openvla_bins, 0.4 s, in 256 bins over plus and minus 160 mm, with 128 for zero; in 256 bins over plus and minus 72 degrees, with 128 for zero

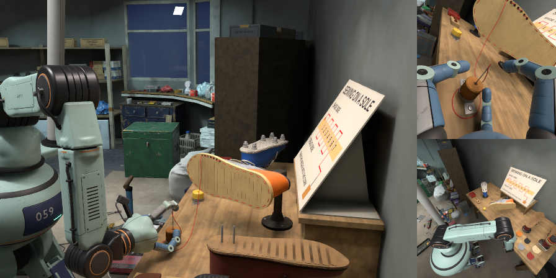R -99 208 968, 60 -16 79, 80 8 -59, 59, tips 0 -38 140, 33 19 140, -32 19 139. Base. Camera 505, 0 -97 -23

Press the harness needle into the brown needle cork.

93 123 95 128 128 128 107 128 128 128 128 128 128 128 128 128 128 128 128
